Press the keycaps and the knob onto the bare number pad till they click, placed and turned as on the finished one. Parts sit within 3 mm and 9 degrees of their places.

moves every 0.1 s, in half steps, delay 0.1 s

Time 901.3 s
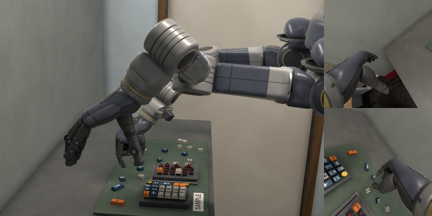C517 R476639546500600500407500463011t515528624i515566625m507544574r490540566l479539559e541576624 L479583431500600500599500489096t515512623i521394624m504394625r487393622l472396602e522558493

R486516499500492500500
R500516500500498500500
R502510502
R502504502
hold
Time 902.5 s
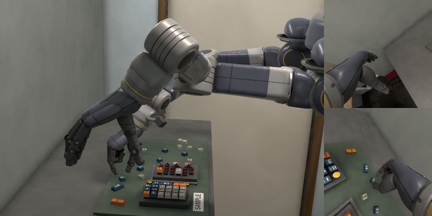C517 R474645546500600500408500460011t515528624i515566625m506544575r490540566l479539559e541579622 L479583431500600500599500489096t515512623i521394624m504394625r487393622l472396602e522558493

R502520502t500503500i500498500
R504514501t500504500i500497500
R502508502
Rt500503500i500497500
R502498500t500503500i500497500
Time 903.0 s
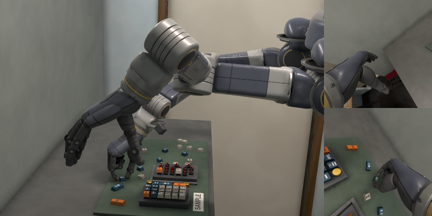C517 R474649546500600500408500460006t515532624i515563625m506544575r490540566l479539559e541581621 L479583431500600500599500489096t515512623i521394624m504394625r487393622l472396602e522558493

Rt500503500i500496500
R502496502i500496500
R505486503t501500500i500499500m500500499
R511476504500504500500m500500498r500500499e499484506
R526464512500512500500i500501499l500500499e503476518
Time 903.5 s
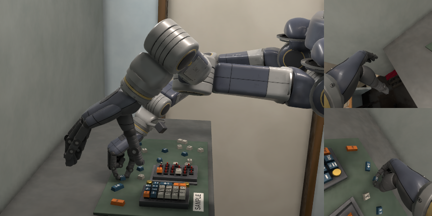C517 R475646546500600500408500461004t515533624i515561626m506544574r490540566l479539559e541580622 L479583431500600500599500489096t515512623i521394624m504394625r487393622l472396602e522558493

R542456521500520500500t500503500i500498500r500501498
R562460530500530500500m500500499
R575472533500536500500i500498500
R580484537500538500500e517498529
R580494537500538498500e517504525
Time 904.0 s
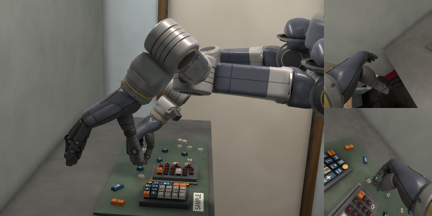C517 R491638554499600500401499488004t515534625i515561626m506544572r490541564l478539558e545576631 L479583431500600500599500489096t515512623i521394624m504394625r487393622l472396602e522558493

R568500530500532498500e511504514
R553502523500524500500
R531502515502516500500
R515504505
hold
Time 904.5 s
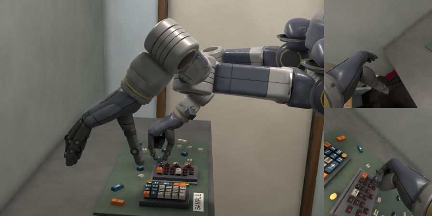C517 R503638559499600500400499508004t515534625i515561626m506544572r490541564l478539558e548578634 L479583431500600500599500489096t515512623i521394624m504394625r487393622l472396602e522558493

R504500501500500498500
hold
hold
R502500500
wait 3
R502504500
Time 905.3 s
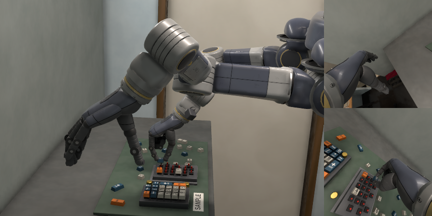C517 R503638559500600500400500508004t515534625i515561626m506544572r490541564l478539558e548578634 L479583431500600500599500489096t515512623i521394624m504394625r487393622l472396602e522558493

R502508500500498500500
R502510500
R500512502500498502500
R500510502
R502506502t499501499
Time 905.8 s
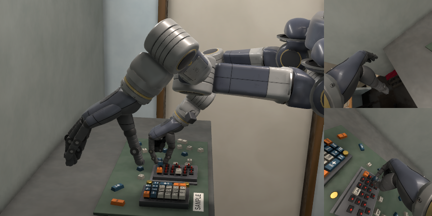C517 R503641559500600500400500506004t515534625i515561626m506544572r490541564l478539558e548580634 L479583431500600500599500489096t515512623i521394624m504394625r487393622l472396602e522558493

Rt500501500i500499500
R502498500t500499500i500501500
R502494500t500497500i500502500
R502492502t500496500i499504500
R503488504t500495500i499505500
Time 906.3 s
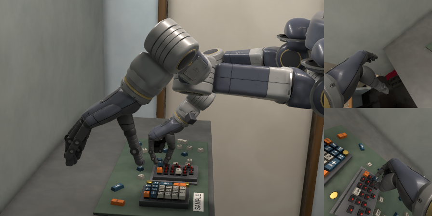C517 R503641559500600500400500506007t515532625i515562626m506544572r490541564l478539558e548580634 L479583431500600500599500489096t515512623i521394624m504394625r487393622l472396602e522558493

R502484510500496500500t500496500i499504500m500500501r500500501l500500501
R501486526500488500500i500502500
R498490547500480500500m500500501r500500502e537478550
R498496569500472500500m500500501e559472571
R496500582500468500500e572470574
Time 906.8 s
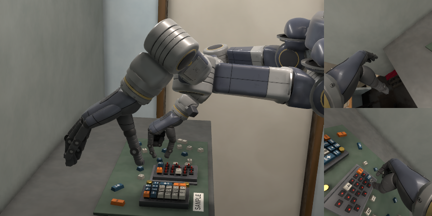C517 R502638569500600500400500492012t515528625i515566626m506544574r490541566l478539559e556575645 L479583431500600500599500489096t515512623i521394624m504394625r487393622l472396602e522558493

R497506576500470500500
R498510557500476500500r500499500
R500514533500484500500
R500514514
R501512504
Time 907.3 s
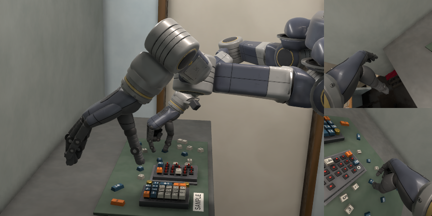C517 R501641582500600500404500473012t515528625i515566626m506544574r490540566l478539559e568572654 L479583432500600500599500489096t515512623i521394624m504394625r487393622l472396602e522558493

R502508500500500500500
R502504500
hold
hold
hold
R504512499
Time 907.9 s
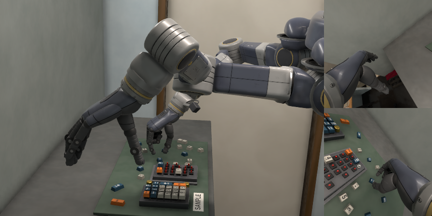C517 R501642582500600500404500473012t515528625i515566626m506544574r490540566l478539559e568573654 L479583432500600500599500489096t515512623i521394624m504394625r487393622l472396602e522558493

R504524499500502500500
R502526502
R502522502t500505500i500495500
R502514502i500494500
R502506500t500505500i500494500
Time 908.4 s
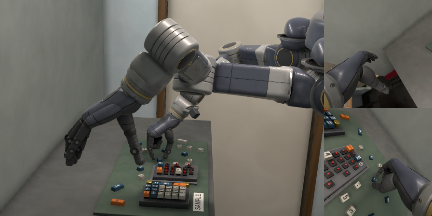C517 R501648582500600500403500474009t515530625i515564626m506544574r490540566l478539559e568577654 L479583432500600500599500489096t515512623i521394624m504394625r487393622l472396602e522558493

R502502500t500502499i500497499
Rt500502499i500497499m500499499r500500499l501500500e496494499
Rl501500499
R502496500t500502500m500500498
R502486498500502500500i500498500r500501499
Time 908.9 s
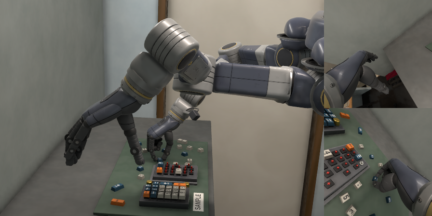C517 R501649582500600500403500474004t515532624i516560625m506543573r490540565l479539559e568577654 L479583432500600500599500489096t515512623i521394624m504394625r487393622l472396602e522558493

R503474495500508500500m500500499
R504462491500522500500
R507454482500540500500e470502479
R509458472500558500500e448510461
R508468468500572500500e430518437
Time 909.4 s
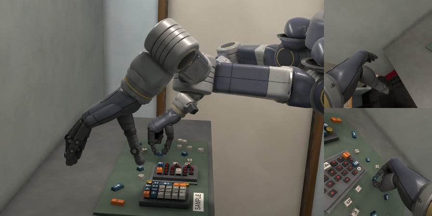C517 R502640579500600500400500496004t515532625i516560626m506544572r491541564l479539558e562577649 L479583432500600500599500489096t515512623i521394624m504394625r487393622l472396602e522558493

R508484466500580500500e423526420
R510496466500582500500e427532407
R512500465502582500500e436536402
R512500465502582500500e441518399
R512502465502582500500e444484404
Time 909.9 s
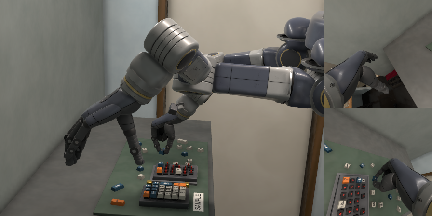C517 R504637570500600499424501565004t515532625i516560626m506544572r491541564l479539558e544584625 L479583431500600500599500489096t515512623i521394624m504394625r487393622l472396602e522558493

R510500466502580500500e449456408
R510498468500580500500e460452414
R511498470500578500500e469450418
R510500474500566500500e480458436
R507500481498550500500e490474455
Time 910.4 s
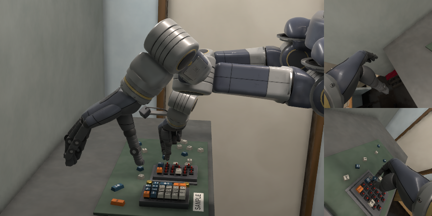C517 R507637561500600501488499599004t515532625i516560626m506544572r491541564l479539558e534572603 L479583431500600500599500489096t515512623i521394624m504394625r487393622l472396602e522558493

R506502489498530500500e495484474
R504504497500514500500e498490486
R502504502e499490494
Re500488498
hold
